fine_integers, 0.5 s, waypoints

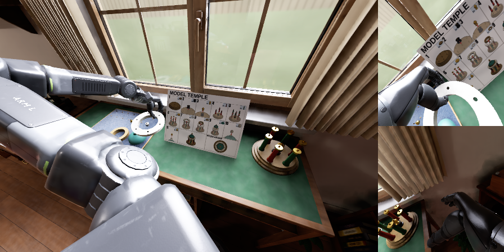R 627 -197 199, 1 80 -60, 100 -4 -4, 96, tips 15 -12 123, 21 106 124, 4 106 125, -13 107 122, -28 104 102. L 232 610 183, 0 0 -100, -92 -40 0, 25, tips 15 -26 124, 24 -67 125, 6 -67 124, -10 -43 56, -22 -42 51. Base. Head 54 41. Camera 71 69 583, 41 61 -68, 80 -59 -5
62693,-19691,19885,-17084,-16066,-8142,9600,1498,-1196,12309,2110,10565,12424,397,10623,12531,-1253,10669,12162,-2814,10436,10222,23213,60955,18274,26235,-17268,-34,2549,1464,-2605,12444,2399,-6653,12499,617,-6656,12448,-991,-4274,5553,-2176,-4151,5092,0,0,0,9376,7139

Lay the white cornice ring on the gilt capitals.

62723,-19632,19893,-17087,-16088,-8138,9600,1493,-1193,12310,2113,10562,12425,394,10620,12531,-1256,10666,12164,-2816,10434,10224,33493,43171,19328,22827,-21339,-340,1069,1674,-4998,11649,2275,-5689,12245,621,-5729,12148,-1014,-4219,5591,-2137,-4151,5099,3,1,-1,9376,7139
